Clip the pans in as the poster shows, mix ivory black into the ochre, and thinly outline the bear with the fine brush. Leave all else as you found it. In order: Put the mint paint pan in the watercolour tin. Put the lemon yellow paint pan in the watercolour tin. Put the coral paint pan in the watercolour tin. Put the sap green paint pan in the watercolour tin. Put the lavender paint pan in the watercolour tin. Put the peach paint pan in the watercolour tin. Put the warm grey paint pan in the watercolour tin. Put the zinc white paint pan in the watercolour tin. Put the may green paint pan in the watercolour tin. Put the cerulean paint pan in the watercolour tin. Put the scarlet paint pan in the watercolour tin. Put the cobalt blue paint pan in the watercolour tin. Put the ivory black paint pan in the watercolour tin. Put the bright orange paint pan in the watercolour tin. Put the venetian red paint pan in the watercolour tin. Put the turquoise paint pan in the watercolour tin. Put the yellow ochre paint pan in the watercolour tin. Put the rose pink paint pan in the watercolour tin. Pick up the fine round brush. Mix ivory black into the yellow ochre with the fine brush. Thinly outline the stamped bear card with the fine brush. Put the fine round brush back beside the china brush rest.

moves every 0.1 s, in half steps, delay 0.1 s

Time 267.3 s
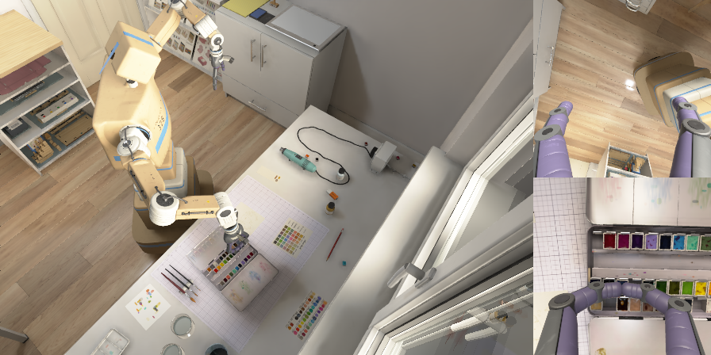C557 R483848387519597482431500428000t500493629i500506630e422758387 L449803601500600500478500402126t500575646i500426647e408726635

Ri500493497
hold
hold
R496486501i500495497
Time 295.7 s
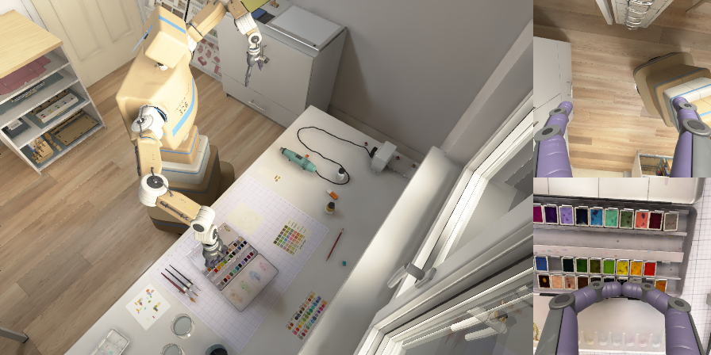C557 R462847373511599490433500426000t500492630i500506631e410758405 L493803607500600500454500411126t500575646i500426647e463726650

R499504503t500504498i500494497
R496502501t500502499i500497499
R496502501t500503498i500495497
Ri500494497
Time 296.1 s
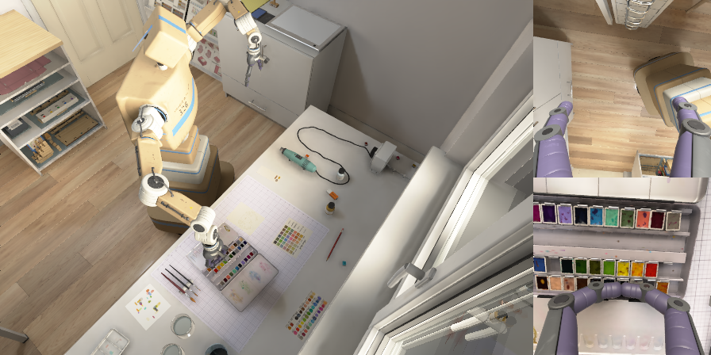C557 R462848373511599490433500426000t500492629i500505630e410758405 L493803607500600500454500411126t500575646i500426647e463726650

hold
hold
R499490503t500503499i500496498
R499480503t500499500i500500499
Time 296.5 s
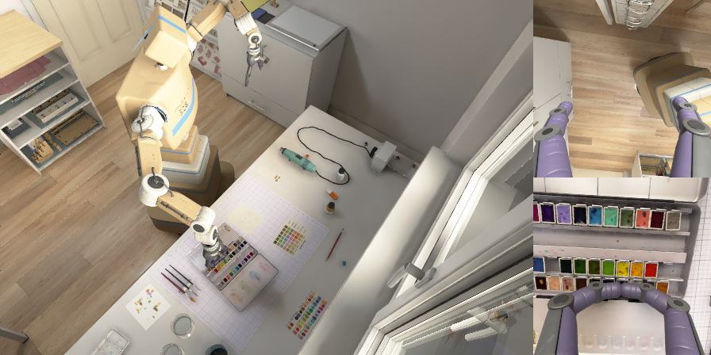C557 R462848373511599490433500426000t500492629i500505630e410758405 L493803607500600500454500411126t500575646i500426647e463726650

R499474503t500497501i500505501
R497472503t500494501i500508501
R497474503t500494501i500508501
R499476503i500506500
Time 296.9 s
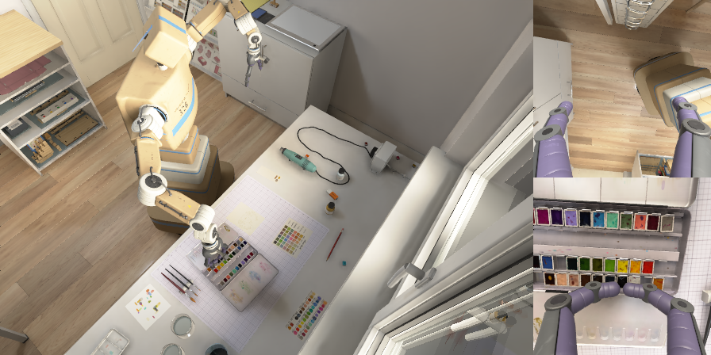C557 R462844373511599490433500426005t500488630i500510630e409757405 L493803607500600500454500411126t500575646i500426647e463726650

R498478501t500496500i500505500
R498478501t500498500i500503500
hold
R497492503
